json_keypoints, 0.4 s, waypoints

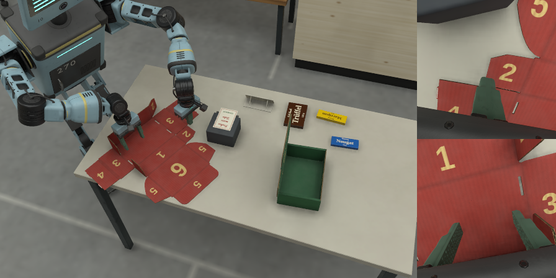R 532 -34 46, 20 1 -98, 4 -100 0, 76. L 623 203 48, -1 0 -100, 6 -100 0, 0. Base. Camera 1632 -472 1445, -49 37 -78, 68 73 -7
{"right": {"points": [508.6, -35.1, 164.0, 530.0, 13.7, 46.2, 534.1, -82.4, 46.5]}, "left": {"points": [624.4, 203.4, 168.4, 623.5, 193.3, 48.5, 622.4, 213.3, 48.4]}, "base": [0.0, 0.0, 0.000]}

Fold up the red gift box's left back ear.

{"right": {"points": [507.8, -32.2, 123.7, 530.3, 17.1, 6.3, 534.4, -79.0, 6.1]}, "left": {"points": [627.6, 224.5, 132.0, 627.1, 214.5, 12.0, 626.0, 234.7, 12.0]}, "base": [-0.2, 0.0, 0.000]}
